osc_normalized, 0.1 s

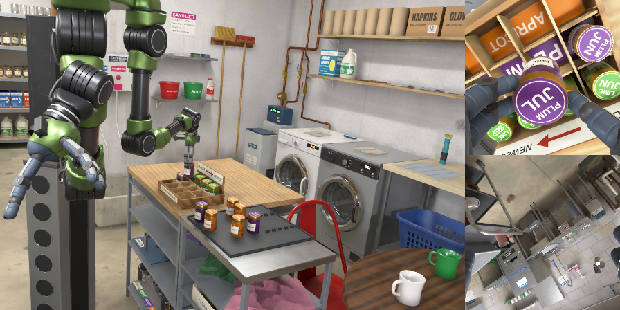R 287 -675 1305, 43 -70 -57, 88 19 43, 126, tips 0 -75 146, 12 74 147, -12 74 147. L 176 583 1013, 1 -3 -100, -13 99 -3, 42, tips 0 29 145, 12 -30 146, -12 -30 146. Base. Camera 651 -1230 1549, -14 96 -25, 98 17 8

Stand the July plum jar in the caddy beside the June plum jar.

[0.000, 0.000, 0.000, 0.000, 0.000, 0.000, -1.00, 0.000, 0.000, 0.000, 0.000, 0.000, 0.000, 0.000, 0.000, 0.000, 0.000, 0.000, 0.000, 0.000, 0.000, 0.000, 0.57, 0.000, 0.000, 0.000, 0.000, 0.000, 0.000, 0.000, 0.000, 0.000, 0.000, 0.000, 0.000]
